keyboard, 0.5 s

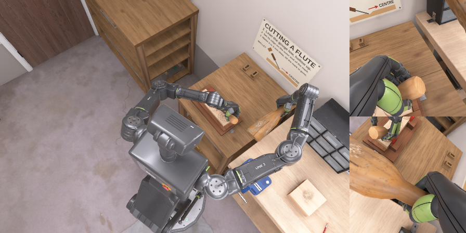R 526 1185 550, 20 91 -36, -55 41 73, 0, tips 15 46 121, 22 49 125, 5 43 122, -12 47 122, -27 47 108. L 296 1293 578, 18 91 -38, -79 -9 -60, 31, tips 1 -22 122, 21 -67 125, 4 -70 126, -12 -71 122, -27 -67 109. Base. Camera 2278, -2 91 42, 100 2 0

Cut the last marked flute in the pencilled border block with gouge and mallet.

L> d3 r5 s2 k3 q5 j5 x15
